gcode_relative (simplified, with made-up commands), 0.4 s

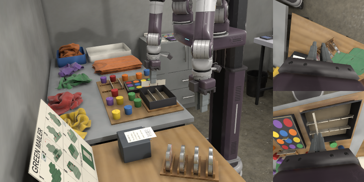R 358 84 109, 8 -1 -100, -1 100 -1, 1. L 315 542 160, 0 1 -100, -20 98 1, 16. Base. Camera 746 1337 634, -21 -89 -40, -96 26 -8

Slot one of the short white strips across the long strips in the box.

T1 G91 G1 X-0.8 Y0.9 Z-6.0 A0.0 B0.1 C-0.5 S0.0
